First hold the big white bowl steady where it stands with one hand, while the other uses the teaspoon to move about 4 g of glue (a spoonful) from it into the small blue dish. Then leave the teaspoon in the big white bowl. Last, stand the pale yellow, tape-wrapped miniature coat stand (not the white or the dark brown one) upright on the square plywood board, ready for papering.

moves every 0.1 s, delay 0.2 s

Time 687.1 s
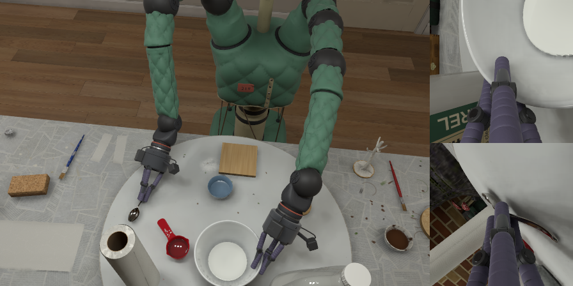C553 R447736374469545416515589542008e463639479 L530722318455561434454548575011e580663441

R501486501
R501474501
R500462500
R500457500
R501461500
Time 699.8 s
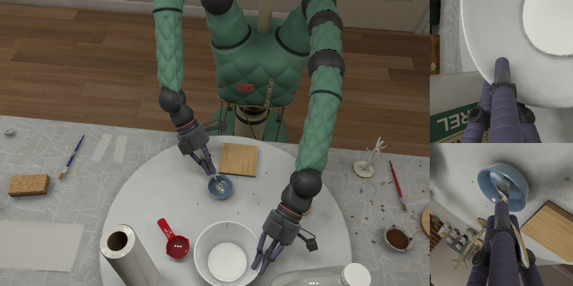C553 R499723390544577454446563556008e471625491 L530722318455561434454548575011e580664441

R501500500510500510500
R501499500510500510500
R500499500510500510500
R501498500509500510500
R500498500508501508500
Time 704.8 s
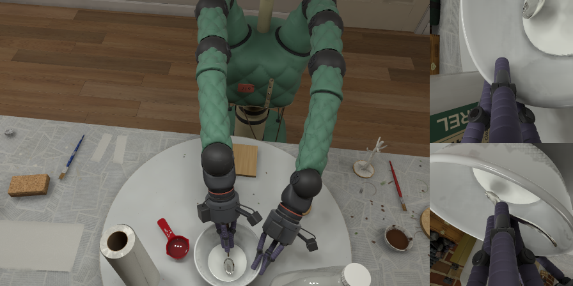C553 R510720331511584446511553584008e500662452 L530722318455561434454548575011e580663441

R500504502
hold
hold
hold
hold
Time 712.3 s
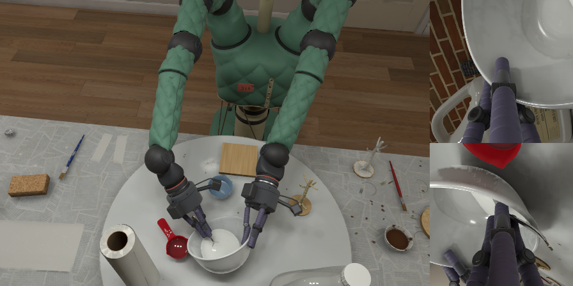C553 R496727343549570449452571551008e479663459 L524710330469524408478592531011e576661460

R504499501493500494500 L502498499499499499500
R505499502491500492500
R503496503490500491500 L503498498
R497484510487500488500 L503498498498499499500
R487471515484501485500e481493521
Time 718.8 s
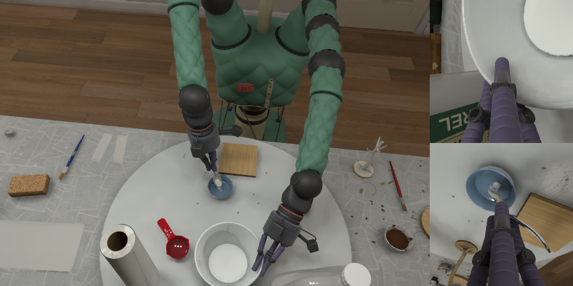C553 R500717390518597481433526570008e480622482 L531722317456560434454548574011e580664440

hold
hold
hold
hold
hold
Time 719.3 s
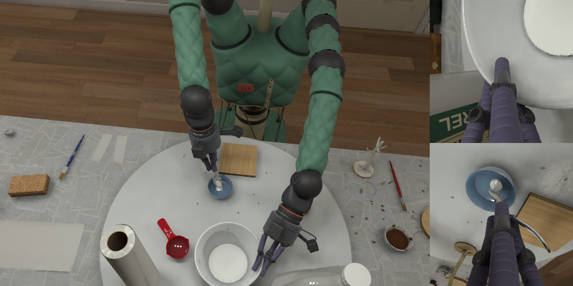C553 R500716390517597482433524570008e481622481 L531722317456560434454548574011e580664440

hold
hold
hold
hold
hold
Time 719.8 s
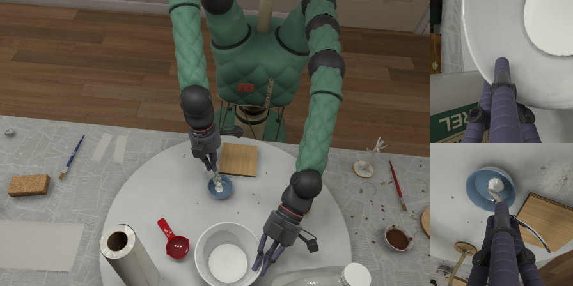C553 R500716390517597482433524570008e481622481 L531722317456560434454548574011e580664440

hold
hold
hold
hold
hold
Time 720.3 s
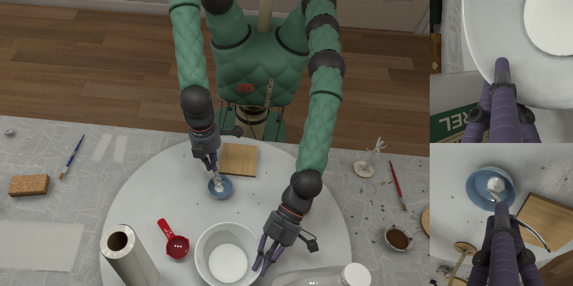C553 R500716390517597482433524570008e481622481 L531722317456560434454548574011e580664440

R500498502498500498500
R499498502495500495500
R498499504491500491500
R497499505487500488500
R496498506484500485500 L500496503498500498500
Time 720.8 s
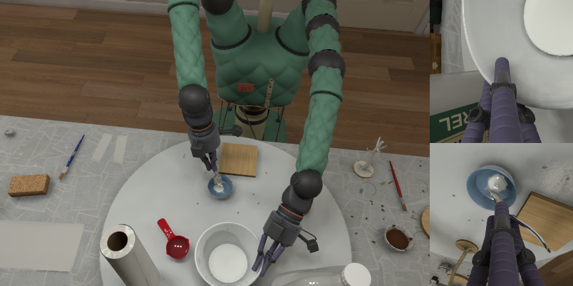C553 R500716390520596480434528569008e480622482 L531722317456560434454548574011e580664440

R495497506483500483500 L500494505495500497500
R494495503482500483500 L498490507491500494500
R493493499482501484500 L497487509487500492500
R493491492485501487500 L496486509487500492500
R493490486488501490500 L498488509488500493500
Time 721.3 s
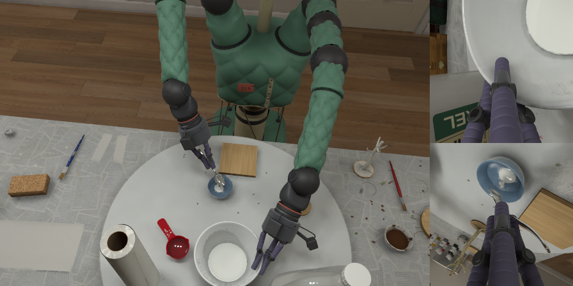C553 R498716391539583460442555560008e473620490 L530720318458558430456554571011e581660441

R494489482491500492500 L500491507490499494500
R495489481493500493500 L501492506491499494500
R495487474493500493500 L498490508489500494500
R493483459492500492500 L496488510485501492500
R492483445493500493500 L494487513482501491500
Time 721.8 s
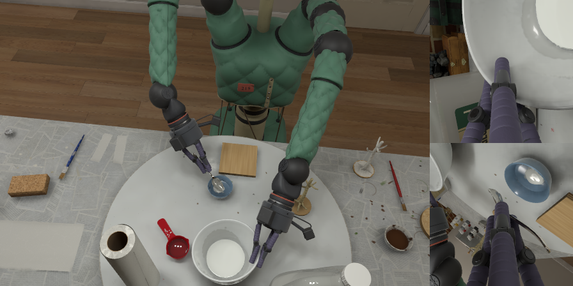C553 R495713385549571449451571551008e470623492 L529716321463550422461568562011e581650443

R492488435 L494487514481501490500
R494495432499500499500 L494488514481501489500
R498504434501500502500 L494490514481500489500
R503513441e516557450 L495491512483500490500
R508525452501501502500 L495494510486500492500
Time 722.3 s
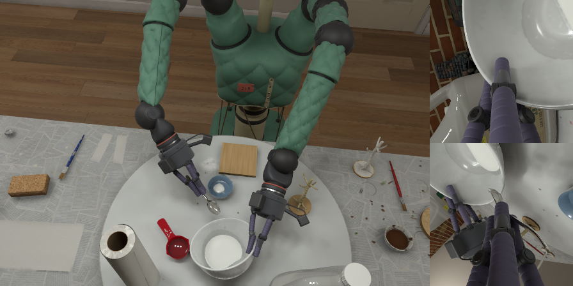C553 R492709362554564445456577547008e469634479 L526712325468534412471585544011e581644445

R511533464 L497495507490500494500
R512536477500501501500
R511533486
R509527492
R507520495498501500500
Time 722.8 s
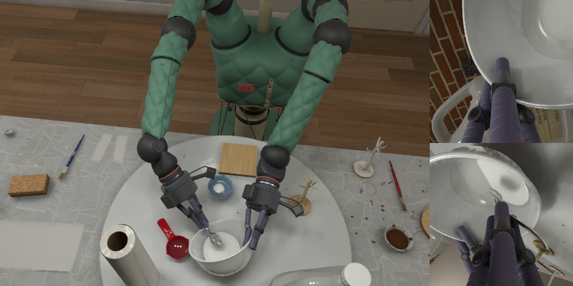C553 R495720345552566446454575548008e475654462 L525710329470523408479593530011e580643446

R505513497
R503508498
hold
hold
hold
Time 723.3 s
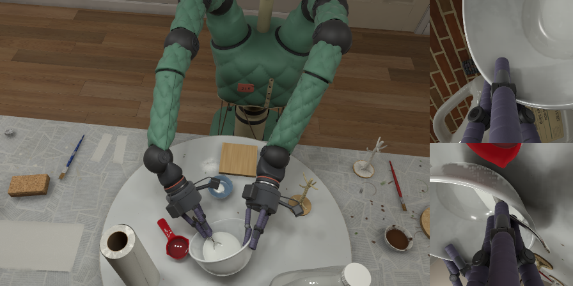C553 R497727343552565445455576547008e477661460 L525710329470523407479593530011e579643446

hold
hold
hold
R507499504494499494500
R511498506489499488500
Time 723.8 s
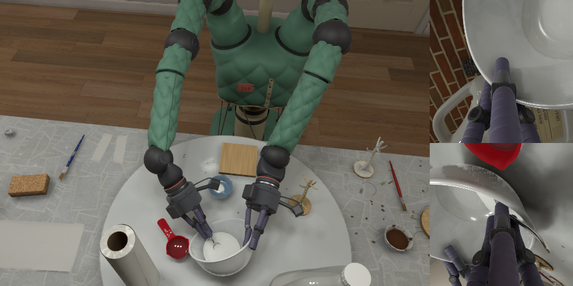C553 R497728343552565445455576547008e477662460 L525710329470523407479593530011e579644446

R503487513484500483500
R490472516481500482500
R480457510481500482500
R477450501483500484500
R484454496488500489500 L502500498502499502500
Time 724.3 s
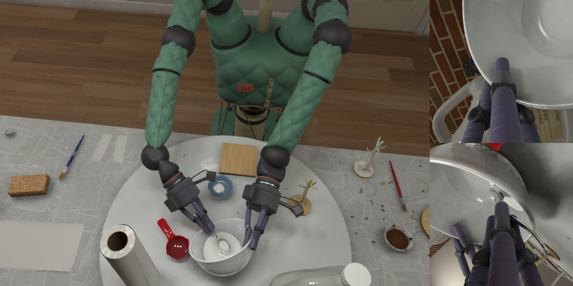C553 R497724346562545436469589533008e474663465 L525710329470523407479593530011e579644446

R491463497 L504502495506499504500
R498476499 L506504491512499507500
R500487501 L508507488516499510500
R501495501500500499500 L508509488519500511500
L507511489520500512500
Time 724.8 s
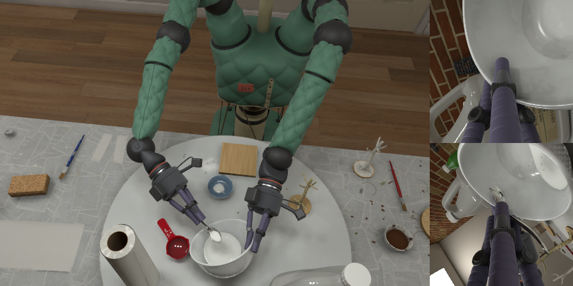C553 R492709345566529431480596521008e470661468 L526711326470529409475589537011e580644446

L505510493517500510500
L505509495514500508500
L505508495511499505500e498521498
L506507494510499504500e495530501
L504507496510500505500e494536505
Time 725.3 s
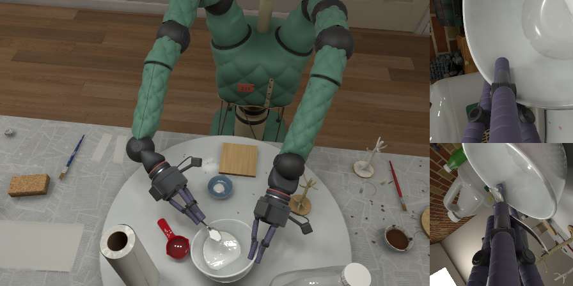C553 R492709345566529431481596521008e470661468 L528715322464545418463573557011e581647444

L505510497512501507500e495540501
L505513496515501509500
L505513495515501509500
L504510496513500507500
L503505498
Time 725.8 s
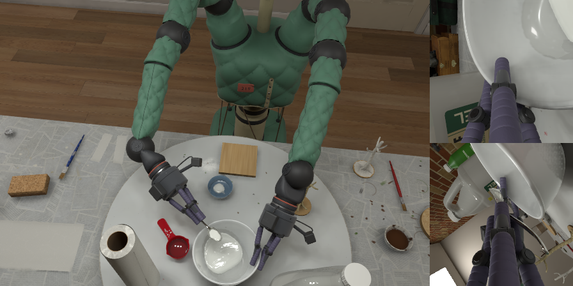C553 R492709345566529431481596521008e470661468 L530719319459556428457558569011e580658444

hold
R500497502
L501499502500500500500
hold
hold
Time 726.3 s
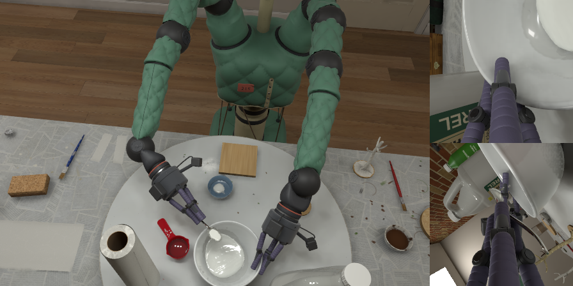C553 R492708345567529431481596521008e470661468 L530721318456560433454549574011e579666442

hold
hold
hold
hold
hold
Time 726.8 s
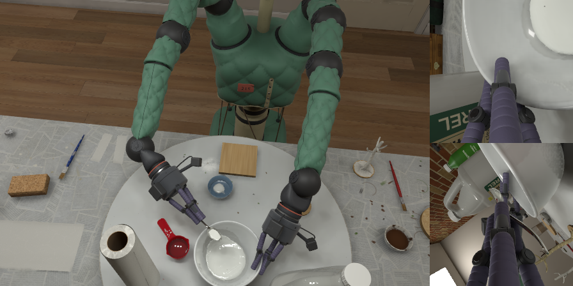C553 R492708345567529431481596521008e470661468 L530722318456559433454549574011e579666442

hold
hold
hold
R501499505
R501499510499500500500
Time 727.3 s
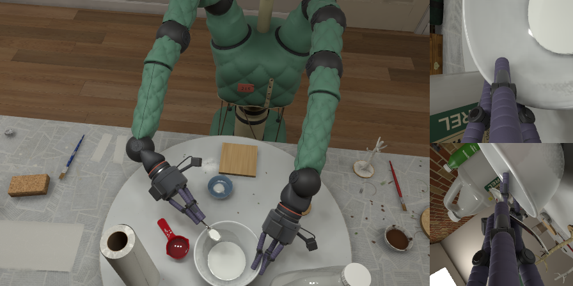C553 R492708345567529431481596521008e470661468 L530722318456559433454549574011e579666442

R502500518e500498511
R502501525498500499500
R502502534498500498500
R502504541498500498500
R503507546498500498500
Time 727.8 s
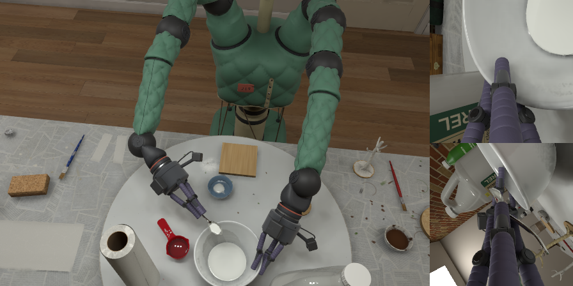C553 R492709351567527431481596520008e470659472 L530722318456559433454549574011e579666442

R504510548
R504513549
R504515548
R504518547
R503520545
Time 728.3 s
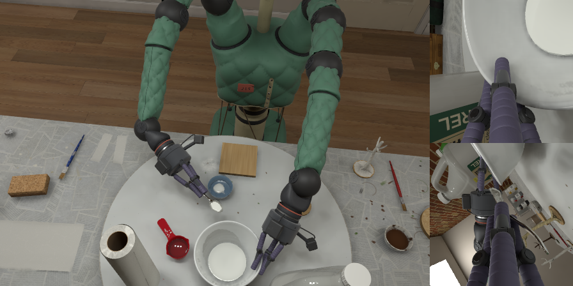C553 R493713369567525430483597518008e469653484 L530722318456559433454549574011e579666442

R503521544500499501500
R503521542501499502500
R503518538503499503500
R503514533506500505500e497485513
R503508525509500508500
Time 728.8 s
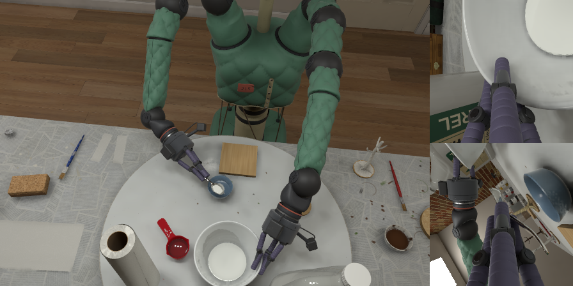C553 R494722386567526430482597518008e468651495 L530722318456559433454549574011e579666442

R503503518512500511500
R503497511515499514500
R502493505517499516500
R503490501518499518500
R503489499518500518500
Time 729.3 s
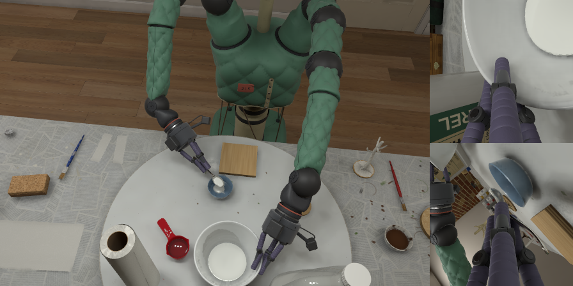C553 R495725394562544435470590532008e468642500 L530722318456559433454549574011e579666442

R504488497519500519500
R505487496519500519500
R506487494519500519500
R506488494518500518500
R506489493518500518500
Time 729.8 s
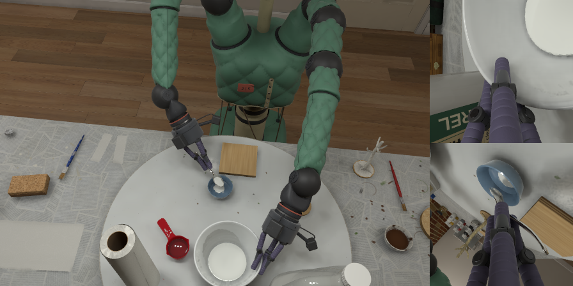C553 R496721394548573451449569552008e470628496 L530722318456559433454549574011e579666442

R506490494517501517500
R505491494515501516500
R504492495513501514500
R503493497510501511500
R502495498507501507500
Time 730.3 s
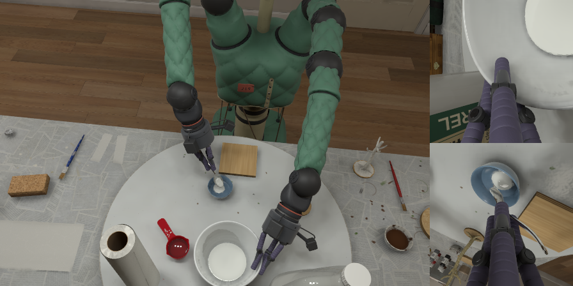C553 R499717391529591470437542565008e476621488 L530722318456559433454549574011e579666442

hold
hold
hold
hold
hold
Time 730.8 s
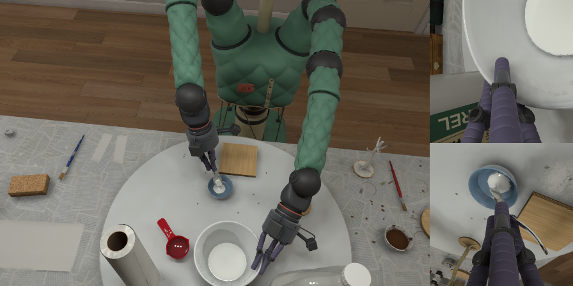C553 R499716390521595478435531569008e479622483 L530722318456559433454549574011e579666442

hold
hold
hold
hold
hold
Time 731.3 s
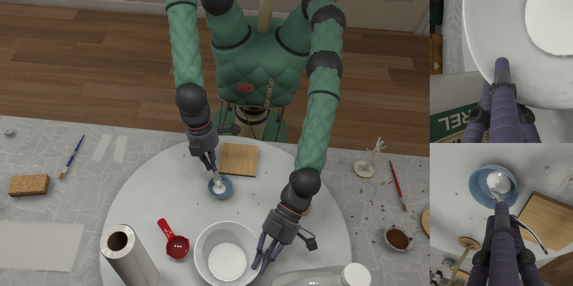C553 R499716390521595478435531569008e479622483 L530722318456559433454549574011e579666442

hold
hold
hold
hold
hold
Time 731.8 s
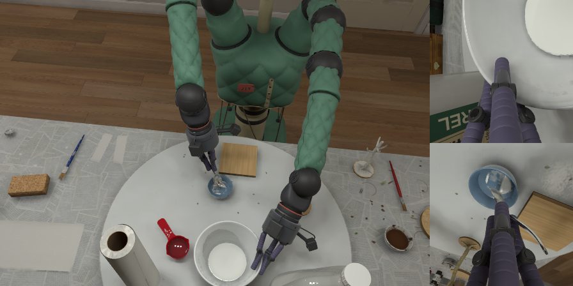C553 R499716390522595478435531569008e479622483 L530722318456559433454549574011e579666442

hold
hold
hold
hold
R500498502498499499500 L501498502500500499531
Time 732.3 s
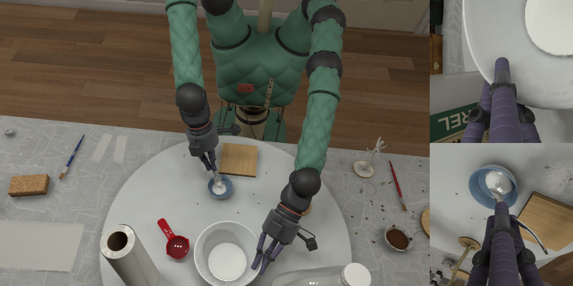C553 R499716390522595478435531569008e479622483 L530722318456559433454549574011e579666442

R500497502495499496500
R498497504491499492500
R497496505487500488500
R496495505484500485500 L501498503500499500500
R495493503483501483500 L501497503
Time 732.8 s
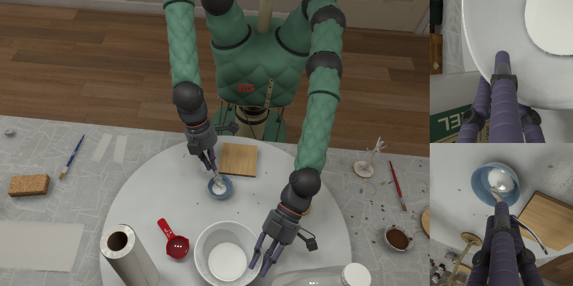C553 R499716390527592472436538566008e478621485 L530722318456560433454550574033e579666442

R494488494483504484500 L502495504
R494481482484507486500 L503490505
R494471466486511489500 L505482508
R496464452488514491500 L508473512501500500480
R500464443491516494500 L511467517502500499500
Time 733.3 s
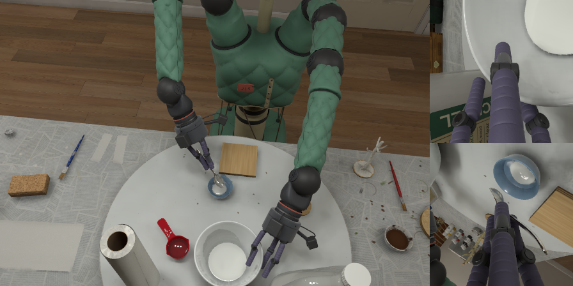C553 R497712388543576452449565557008e472621493 L531720319457560432454549574042e580664442

R506469438494517496500 L514462521505500497500
R514478435498518498500 L519460527510500495500
R521488433501519500500 L523459533514499492500
R525496434504519502500 L526458537518498490500
R527501436505519503500 L527459539520498488500
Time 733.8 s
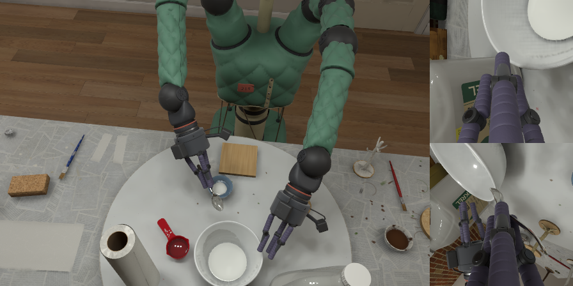C553 R498701364535569436467573560008e475623485 L536708326459565436455546576022e585648446

R524507444507517504500 L527461538520498488500
R520513452508516504500e541553455 L526464536519498488500
R515519460509515504500 L524468535518498489500
R511524469508513503500 L524473535518498489500
R508528476508511503500 L525479536518498490500
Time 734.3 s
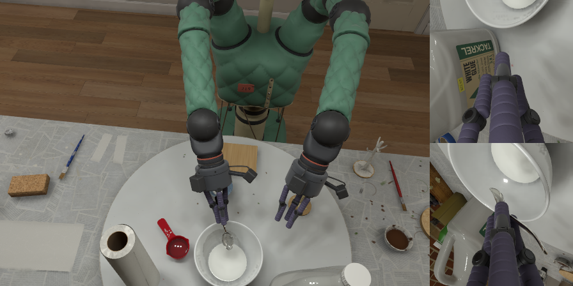C553 R507704340518576438480565573008e488634466 L546693340471584454459533585022e588631452

R506532484507509502500 L527485540519498489500
R504534490 L530491544520498488500
R502532495502504501500 L532496549522499487500
R500527499 L534499550522498487500
R499520501 L531503546520498488500
